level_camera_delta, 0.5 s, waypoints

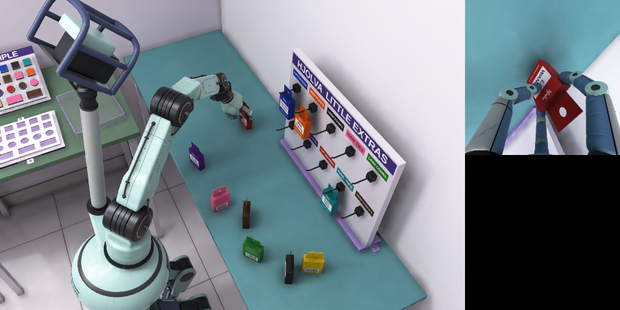R 9 1327 1335, 39 89 24, 77 -45 45, 47, tips 0 -10 147, 38 18 148, -38 18 148. Base. Camera 2231, -2 76 64, 100 2 0

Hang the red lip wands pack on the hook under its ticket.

R571475324500505500485i485497498m515497498 B500500500
